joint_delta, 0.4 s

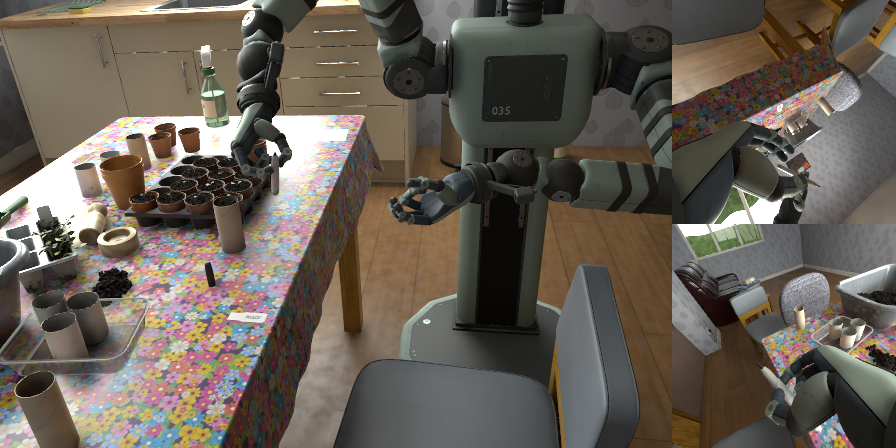R joints 160 13 -46 113 -46 -5 48, 511 -371 220, 46 69 -56, 67 -68 -29, 2, tips 15 28 90, 16 47 91, 5 37 53, -9 36 47. L joints 58 15 102 110 0 32 73, 475 -191 170, 53 -65 54, -11 58 81, 27, tips 12 -20 105, 20 -59 105, 5 -59 105, -9 -34 56. Torso joints 574. Camera 1240 -122 548, -85 -20 -48, -19 98 -7

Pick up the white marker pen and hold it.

R504373556571519605825498t501505498i501495497m500500500r500500500 L500499500500500501500499t500500500i500501500m500500500r500500500
